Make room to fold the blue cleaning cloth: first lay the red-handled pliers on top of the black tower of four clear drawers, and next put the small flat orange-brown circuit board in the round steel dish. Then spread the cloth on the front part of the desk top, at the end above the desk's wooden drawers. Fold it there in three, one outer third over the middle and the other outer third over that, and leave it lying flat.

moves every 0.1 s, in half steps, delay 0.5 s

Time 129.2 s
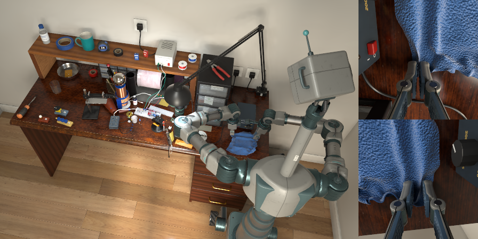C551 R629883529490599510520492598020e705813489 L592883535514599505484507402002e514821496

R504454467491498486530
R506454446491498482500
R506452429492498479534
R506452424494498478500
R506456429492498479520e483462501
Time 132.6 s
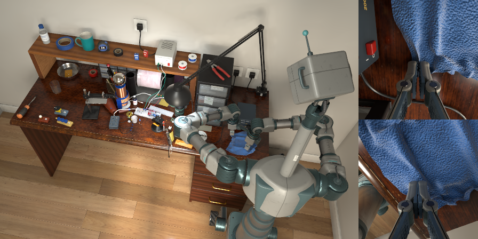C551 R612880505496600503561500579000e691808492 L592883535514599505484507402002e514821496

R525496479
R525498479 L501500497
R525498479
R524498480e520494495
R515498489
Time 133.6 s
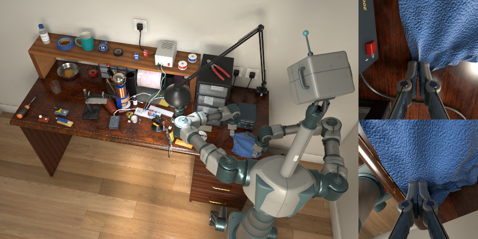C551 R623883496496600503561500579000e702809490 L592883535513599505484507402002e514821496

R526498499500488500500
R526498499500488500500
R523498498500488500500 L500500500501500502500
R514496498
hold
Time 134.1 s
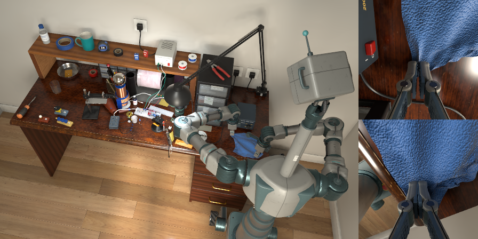C551 R626883496496600503558500582000e705809489 L592883535514599505484507402002e514821496

R503498496499500498500
hold
hold
R505496496 L492498502
L484496503
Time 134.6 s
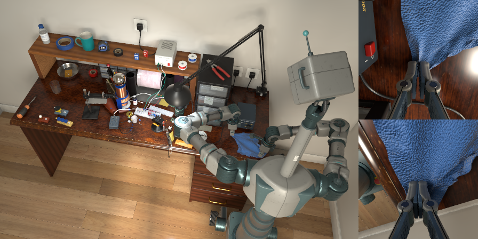C551 R631883496495600503549500587000e710808487 L592883535513599505484507402002e514821496

R504494498 L478494506503500501500
L479494508e490490494
R505496496 L479494508
R506496495 L477492508505500502500
L483494506
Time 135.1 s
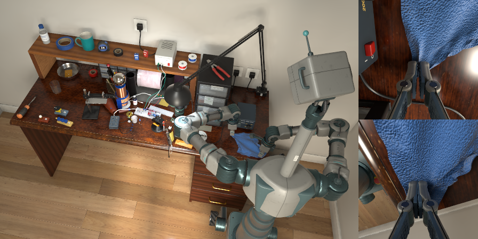C551 R631883496495600503549500587000e710808487 L592883535513599505484507402002e514821496

hold
hold
R496498497 L494498505
R484494503
R480490505 L491500504
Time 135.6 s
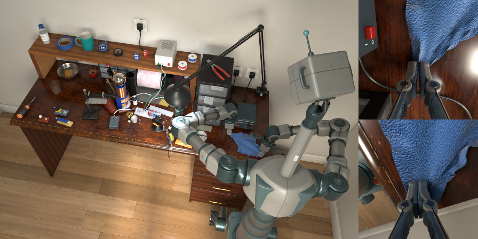C551 R631883497495600503549500587000e710808487 L587882536514599505483508402002e511820494

R480486505 L493500503
R483480506
R486476504 L498498501
R492482502 L500498500
hold
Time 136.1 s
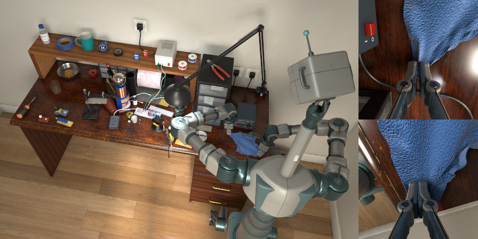C551 R629882498495600503549500587000e708808488 L587882536514599506483508402002e510820493

L500498500
hold
R503498496501502502500
R502502495511504515500 L502498499
R498506492521508530500 L505498497
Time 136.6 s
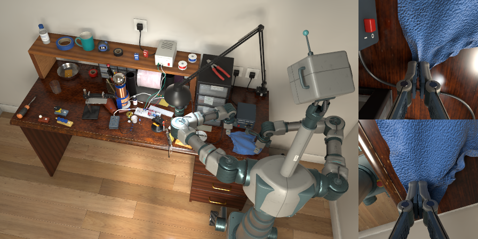C551 R624878500495600503549500587000e704806489 L586883536514599507483509402002e510820493

R499506489524508537500 L507498497
R498506487524508537500e561536471 L508498498
R498504487524510537500e560544467 L508498498
R497504488525510539500e559558461 L505498497
R497504488525508539500 L505498497500500500500
R497502488522508536524 L505498497
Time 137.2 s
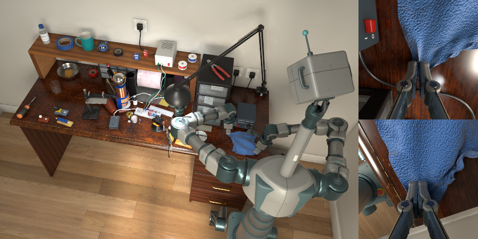C551 R624879499485598511552499585000e710808487 L586883536514599507483509402002e511820493

R498500492514506524500 L505498497
hold
hold
hold
hold
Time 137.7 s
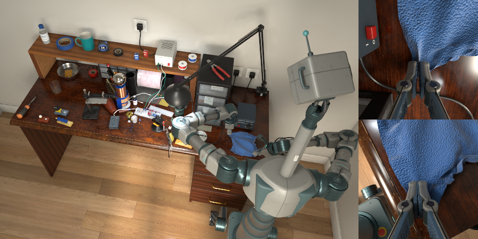C551 R623882497454582535559499581000e726822477 L588883536513599507483509402002e511820494

hold
L501498497500500500518
hold
hold
hold
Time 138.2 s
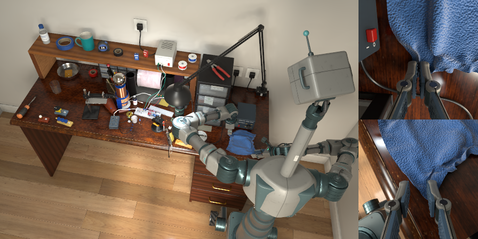C551 R623882496447575541561500579024e730829473 L589883536513599507483509402002e512820495

hold
hold
R505486497497496493500 L496490497
R513468498489490481500 L492474497498500501500
R515458504482484471514 L489458492499500503507
R517460512479480461500 L488452484498500505500
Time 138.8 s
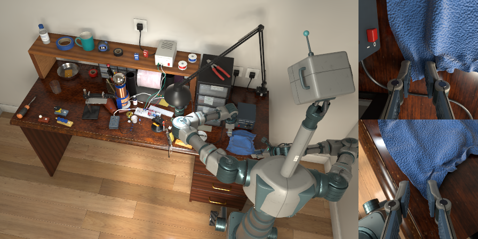C551 R623882496447575541561500579024e730829473 L589883536513599507483509402020e512820495

R515464517480476452532 L483452468498500514535
R514466524480472448500 L480456449499500525500
R513466527479472446526 L481460436498498532540e513468514
R513466527479472446500 L480462434498498534529e518472516
R515468526480472448528 L484466443498500529522e518480516
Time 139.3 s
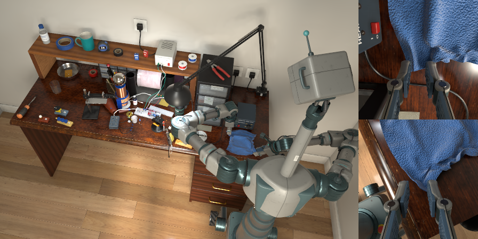C551 R625876497457586529554499584030e728816477 L587877535512599506483508402025e510818494

R514470524481474451500 L490474456497500521500
R510478517485480463500 L493482472498500514500
R506488508 L498490486499500507500
R503496501500498496500
hold
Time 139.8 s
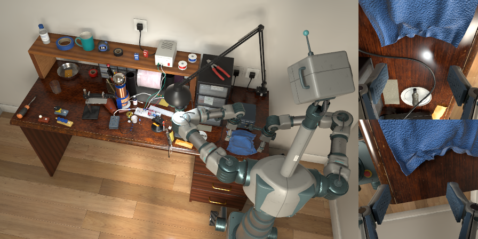C551 R629868504495600506531496595076e707793487 L581867522490599505483503401081e511811495

hold
R485514487502500510480 L510512484498500490478
R469530477504500522460 L518530472497500479460
R461540470505500529460 L520540464496500473460
R459542469506500531460 L523542460494500469460
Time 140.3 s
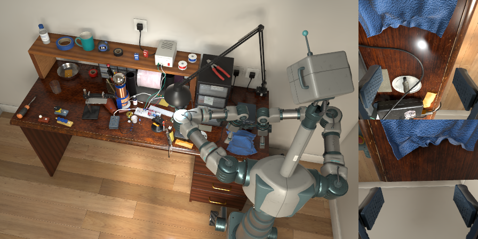C551 R630864508521598496516500599093e694789490 L580864516479598504483500401094e513809497

R462538471504500527464 L520538464493500472460
R469530477504500522500 L517530470496498478479
R484516485 L511516481498498487500
R497502495
R501496497501500502500
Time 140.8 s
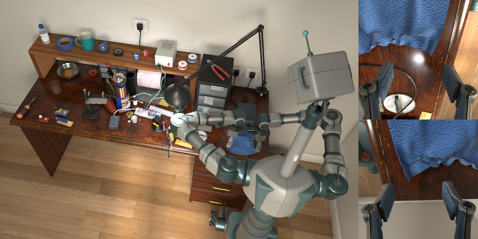C551 R623871503505600499517500599055e696794490 L583871510495600501483500401058e510813494

hold
hold
R496508497500494500496e490504502 L503506501500502500497
R491518495498490501500e482510504 L504518503
R491522495498492501500 L502522504
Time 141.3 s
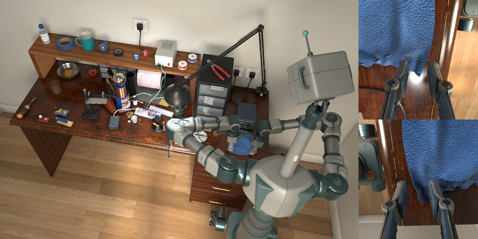C551 R618877500492600502517500599029e698801491 L586877505508600499484500401027e504818489

R496522497 L502520504
R501522497 L503520501
R502520499 L504518498
R502510499 L501510497
R501506497
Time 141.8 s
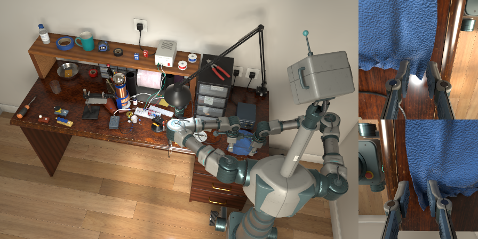C551 R616880499491600501512500599025e697801491 L586880506508600498483500401024e505818489

hold
R501506497500500500474 L501508497497500499490
L501508497497500499490
L501508497500500500490
L500508496500500500493
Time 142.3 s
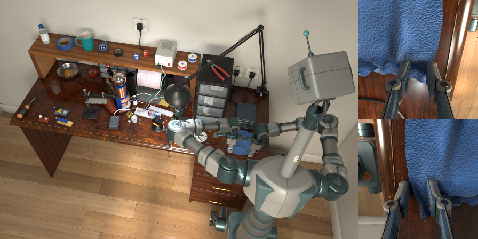C551 R616884499491600501511500599025e696805491 L587883507508600499483500401024e505820489

L500508496497500499493
hold
L501508497498500501495
hold
R503504496498500501500
